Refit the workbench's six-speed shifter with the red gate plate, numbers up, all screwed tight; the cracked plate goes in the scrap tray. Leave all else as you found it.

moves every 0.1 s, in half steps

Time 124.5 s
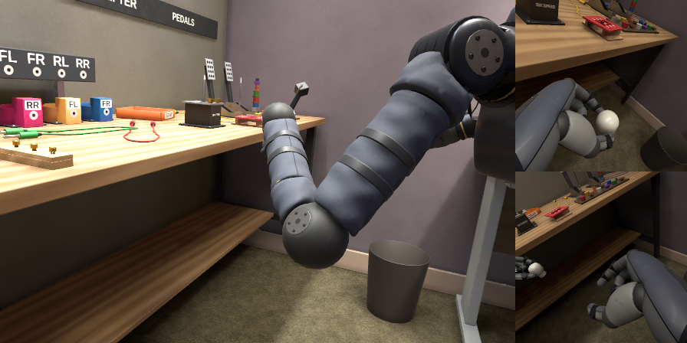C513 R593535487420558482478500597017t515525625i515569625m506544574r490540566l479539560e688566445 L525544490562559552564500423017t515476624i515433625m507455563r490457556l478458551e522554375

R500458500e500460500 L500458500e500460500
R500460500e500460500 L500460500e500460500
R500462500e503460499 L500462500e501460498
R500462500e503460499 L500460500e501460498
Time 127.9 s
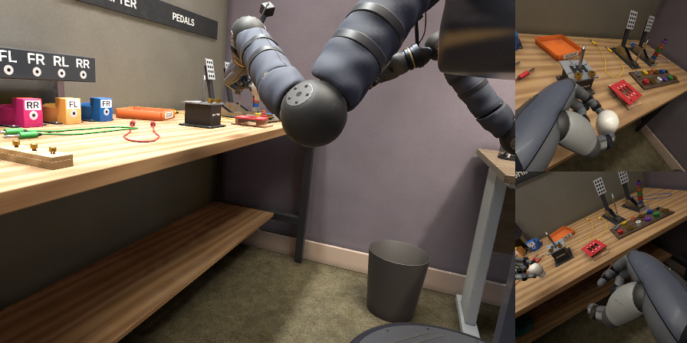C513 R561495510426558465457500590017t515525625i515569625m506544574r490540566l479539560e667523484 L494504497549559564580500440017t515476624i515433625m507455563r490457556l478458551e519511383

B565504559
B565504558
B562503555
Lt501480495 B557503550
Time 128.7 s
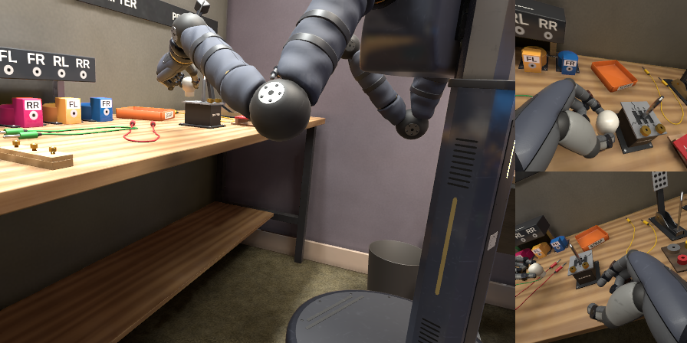C513 R512495528440558445432500574017t515525625i515569625m506544574r490540566l479539560e618523536 L451504497528559576594500466017t515476624i515433625m507455563r490457556l478458551e508511395

B513501511
R505498498 L504496500
hold
R504498500
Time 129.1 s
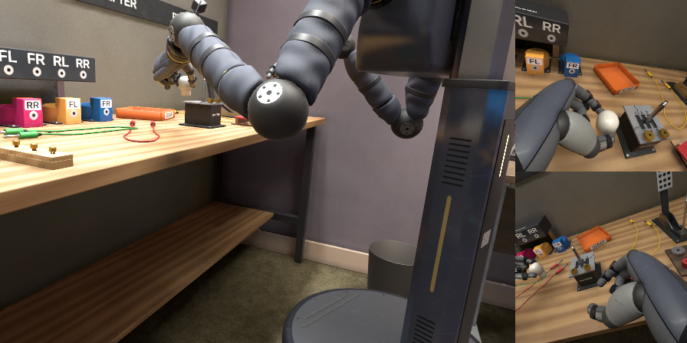C513 R511495528440558444432500573017t515525625i515569625m506544574r490540566l479539560e615523539 L450504497527559576594500467017t515476624i515433625m507455563r490457556l478458551e507511396

hold
hold
hold
hold
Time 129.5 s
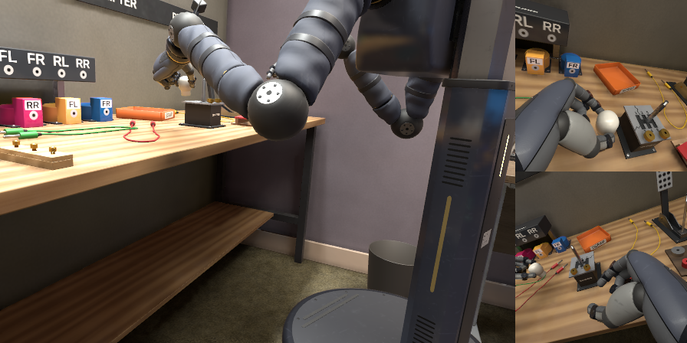C513 R510495529440558444432500573017t515525625i515569625m506544574r490540566l479539560e615523539 L450504497527559576594500467017t515476624i515433625m507455563r490457556l478458551e507511396

hold
hold
R483504521500492500500 L494510517495496502500 B500500500
R466508545500482500500 L486522535488492504500
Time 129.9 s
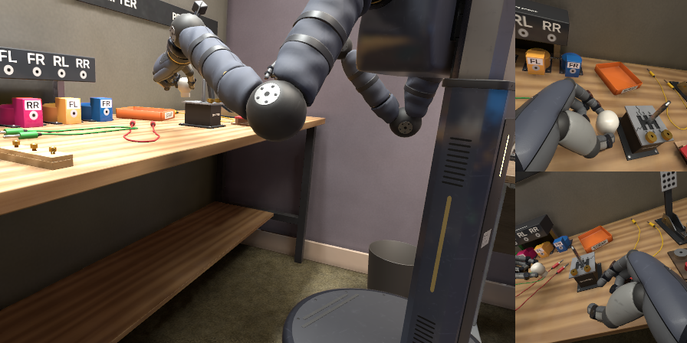C513 R508496531443558442428500570017t515525625i515569625m506544574r490540566l479539560e615523541 L449505499525561575595500469017t515476624i515433625m507455563r490457556l478458551e506512397

R453512568500474500500 L479534550483490506500
R442514583500468500500 L478542552481488505500
R437514587498466499500 L486550537488492504500
R438512583500466500500 L493556519495496502500
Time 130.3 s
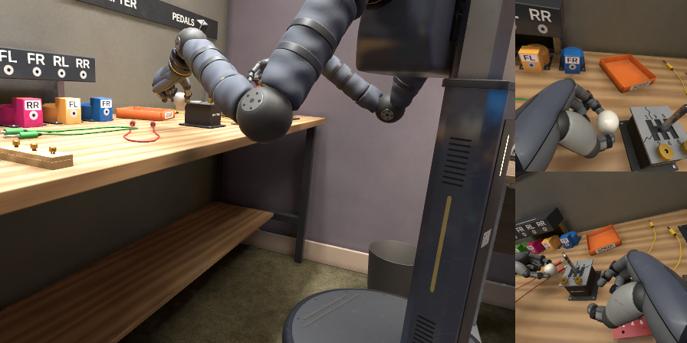C513 R495499548459558429414501550017t515525625i515569625m506544574r490540566l479539560e607513557 L445516508518570569597500475017t515476624i515433625m507455563r490457556l478458551e502514407

R451508567499472502500 L498554506
R465506547499482502500 L499544502
R482504525500492500500 L500530500
L501518498
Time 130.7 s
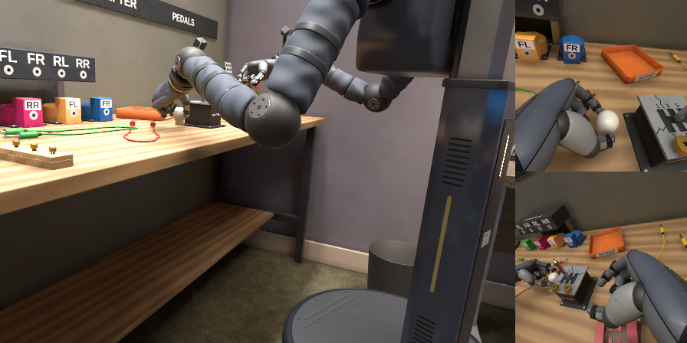C513 R489500557468557424408500539017t515525625i515569625m506544574r490540566l479539560e598506563 L444525509518570569597500475017t515476624i515433625m507455563r490457556l478458551e506517407

L501512498
R501498498502500501500 L501510498
L500506500
R500500500
hold
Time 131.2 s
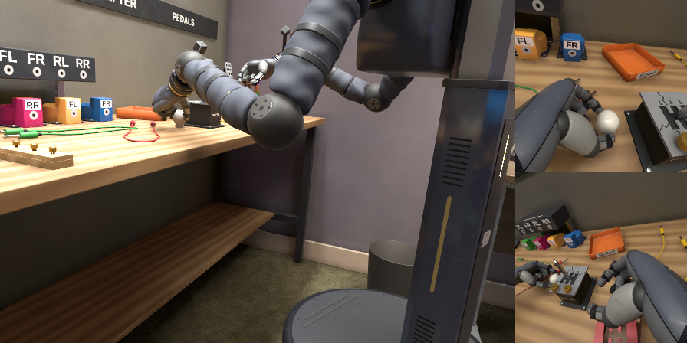C513 R489500557468557425408500539017t515525625i515569625m506544574r490540566l479539560e597506563 L444527509518570569597500475017t515476624i515433625m507455563r490457556l478458551e507517407

hold
Lt501489498i502510498
Lt499500500i500500501
Lt500501500i500498500
Lt500503500i500498500
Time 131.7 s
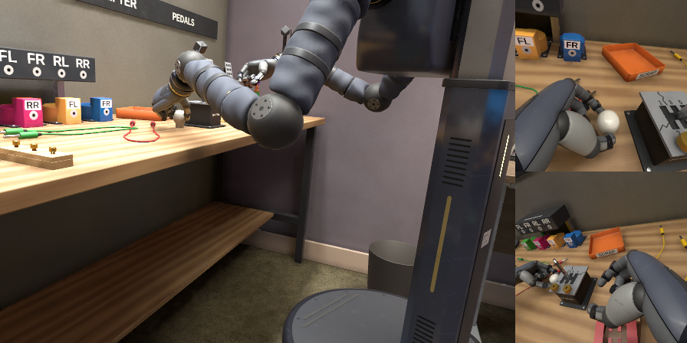C513 R489500557468557425408500539017t515525625i515569625m506544574r490540566l479539560e597506563 L444527508518570569597500475020t515478624i515431626m507455563r490457556l478458551e507517407

Lt500503500i500497499
L500500500t500507500i500491500m500501503r500501502l500501501
Lm500500506r500502506l501502505
Lt500504500i500494500m500500506r500501505l500501504
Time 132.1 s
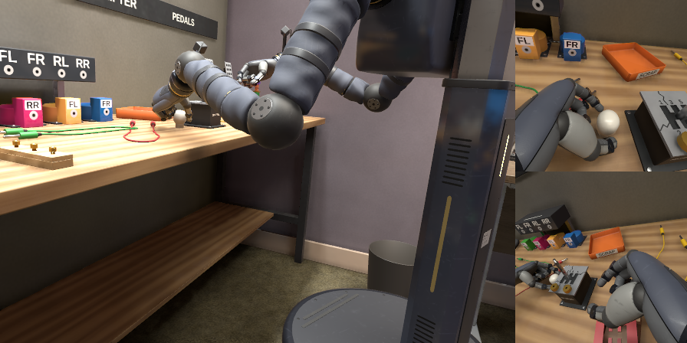C513 R489500557468557425408500539017t515525625i515569625m506544574r490540566l479539560e597506563 L444527508518570569597500475030t515484624i515423626m507456567r490459559l478460553e507517407

Lt500501500m499500506r500501503l501502504
Lm499501505r500500502l500501504
Lm500501504r500500502l501501504
Lm500500503r500500502l500499503
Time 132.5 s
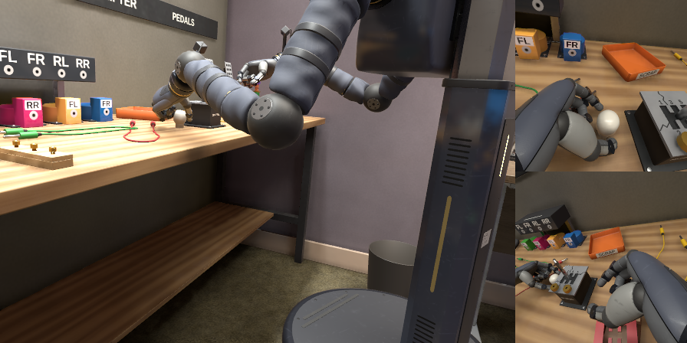C513 R489500557468557425408500539017t515525625i515569625m506544574r490540566l479539560e597506563 L444527508518570569597500475030t515485624i515422626m506457573r490459563l479461558e507517407

Lr500500502l500500502
Lr500500502l500500501
L500486500r500500502
L500464500r500500502
L500442500
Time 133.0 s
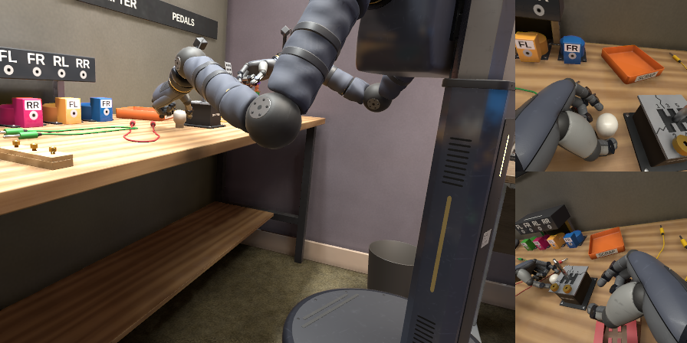C513 R489500557468557425408500539017t515525625i515569625m506544574r490540566l479539560e597506563 L444523508518570569597500475030t515485624i515422626m506456574r490459565l478461559e505516407

L502424501
L510426502495504502500
L521444506490508505500
L531464508482514508500
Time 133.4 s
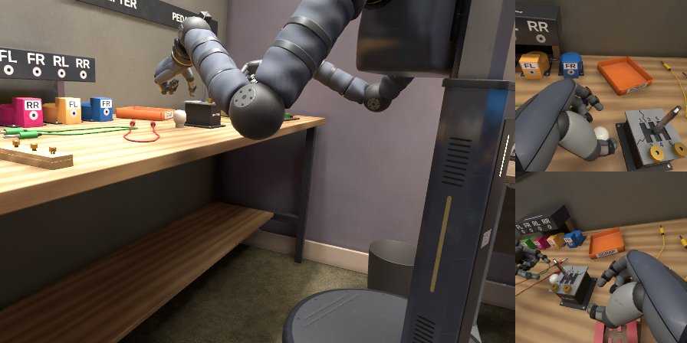C513 R489500557468557425408500539017t515525625i515569625m506544574r490540566l479539560e597506563 L446510509518572567596501473030t515485624i515422626m506456574r490459566l478461559e498513409

L539480511477518510500
L541490509474518512500
L543494510472520511500
L544496513472520511500
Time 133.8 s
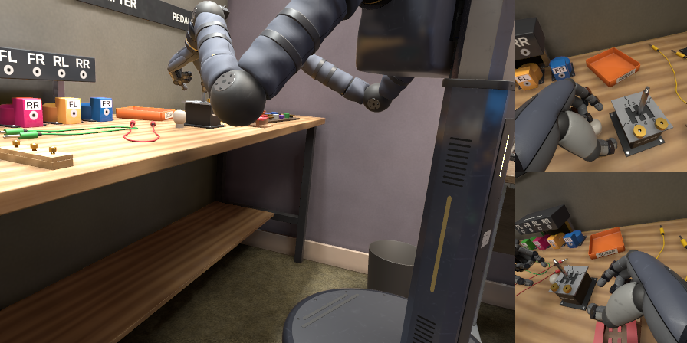C513 R489500557468557425408500539017t515525625i515569625m506544574r490540566l479539560e597506563 L455506510519584550592502461030t515485624i515422626m506456574r490459566l478461559e489508411

L541496516472520511500
L536500523477516510500
L528506532487510506500
L517510539495504502500
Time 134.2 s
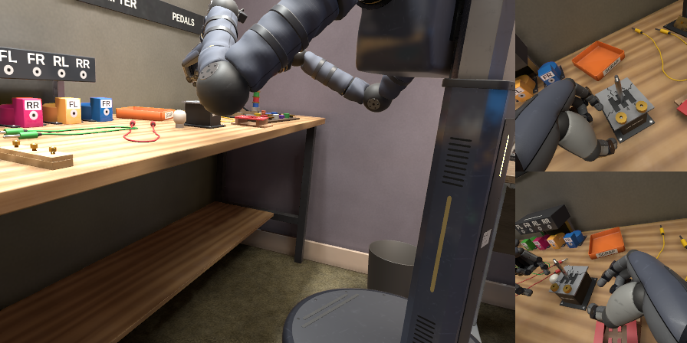C513 R489500557468558425408500539017t515525625i515569625m506544574r490540566l479539560e597506563 L463506514518593531586500449030t515485624i515422626m506456574r490459566l478461559e483505420

L508512540
L506510530
L503504514
hold
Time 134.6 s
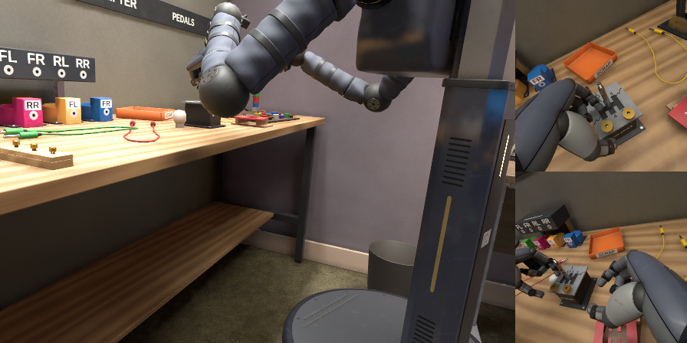C513 R489500557468557425408500539017t515525625i515569625m506544574r490540566l479539560e597506563 L465509522518594529586500448030t515485624i515422626m506456574r490459566l478461559e483506426

hold
Lt500496500i500505500
Lt500493500i500508500
Lt500494499i500506499m500500499
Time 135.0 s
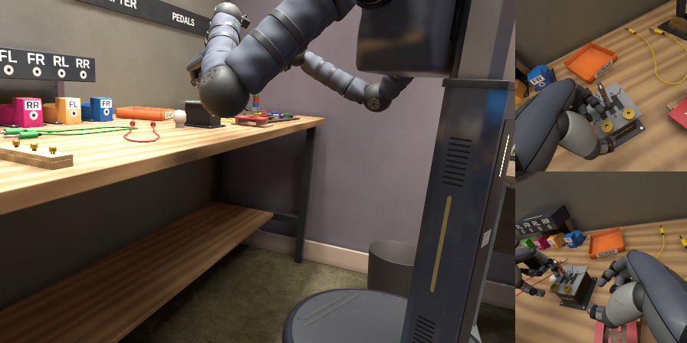C513 R489500557468557425408500539017t515525625i515569625m506544574r490540566l479539560e597506563 L465508521518594530586500449024t515480625i515427626m506456574r490459566l478461559e483507426

Lt500498500i500503500m500501500
Lt500496500i500505500m500500501
Li500504500m500500501
Lt500496500
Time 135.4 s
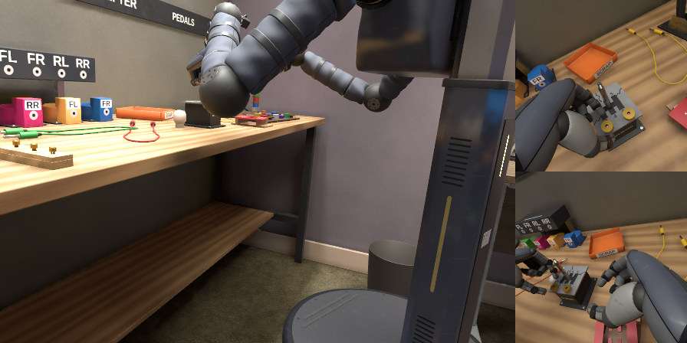C513 R489500557468557425408500539017t515525625i515569625m506544574r490540566l479539560e597506563 L465508521518594530586500449017t515476624i515432625m506457575r490459566l478461559e483507426

Lt500496499i500505499m500500499
Lt501489497i501511497m500500497r500500498l501499498
Lt500497500i500502500m500500499r500501500l501500500
L500502500t501492499i501506499m500500498r500500498l500500499
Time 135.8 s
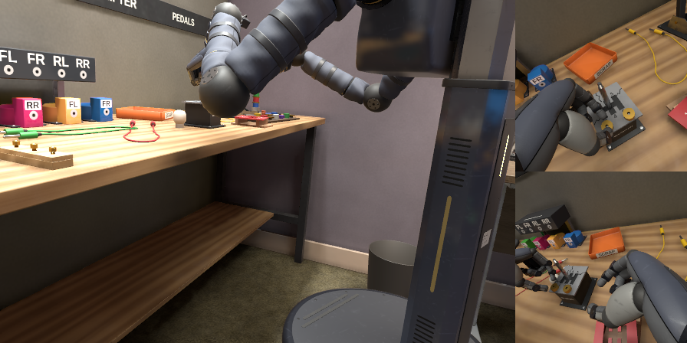C513 R489500557468557425408500539017t515525625i515569625m506544574r490540566l479539560e597506563 L465508521518594530586500449007t515470623i516438624m506457573r490460565l479461559e483507426

L500510500t499505502i499494502m500500502r500500501l500500501
L500518500i499495501l500500501
L500522500
L501520498
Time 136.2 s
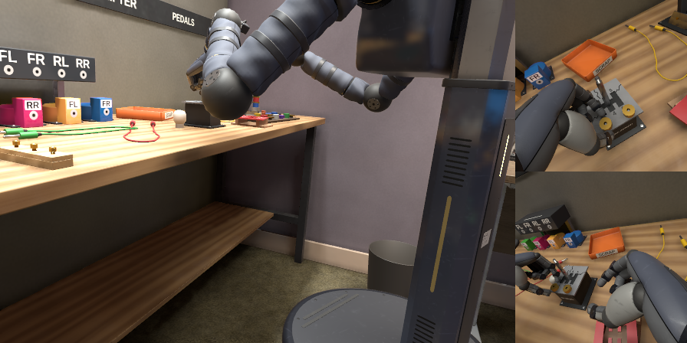C513 R489500557468557425408500539017t515525625i515569625m506544574r490540566l479539560e597506563 L465512521518594530586500449013t515473625i515433625m506457574r490460566l479461559e484507424

L500512500500502500500t500501500
L500504500
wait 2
Lt500495500i500504500
Lt500494500i500505500
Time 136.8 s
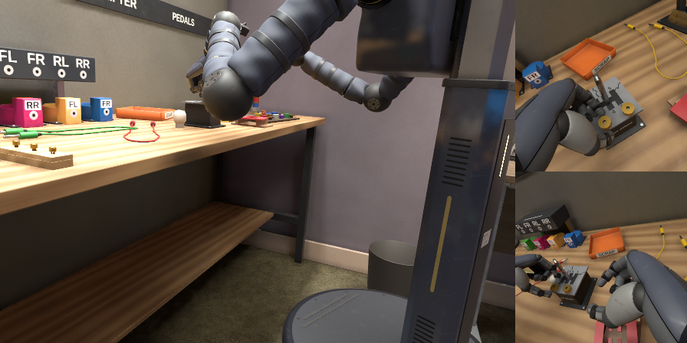C513 R489500557468557425408500539017t515525625i515569625m506544574r490540566l479539560e597506563 L465513521518594529585500448013t515473625i515433625m506457574r490460566l479461560e485508424

Li500505500
Lt500495500i500501500
Lt501496499i501505499
Lt502485495i503516495m500500498r500500498l500500498
Lt503473489i505529488m500500497r500500497l500500497
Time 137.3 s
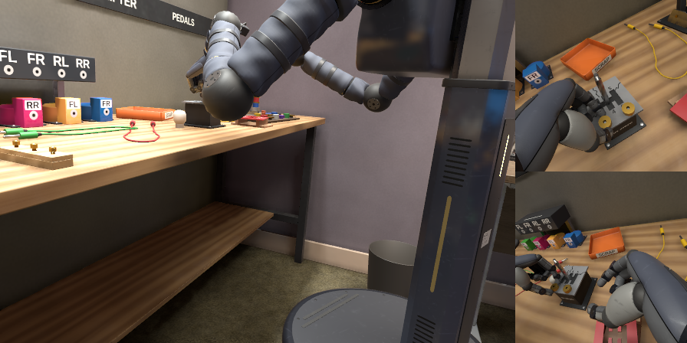C513 R489500557468557425408500539017t515525625i515569625m506544574r490540566l479539560e597506563 L465513521518594529585500448007t515468625i516435626m506457574r490460565l479461559e485508424

Lt505464482i507537481m500500497l501500497
Lm500500497r500500497l501499497
Li507537481m500500497r500500497
L500500500498496499500m500500497l500500498
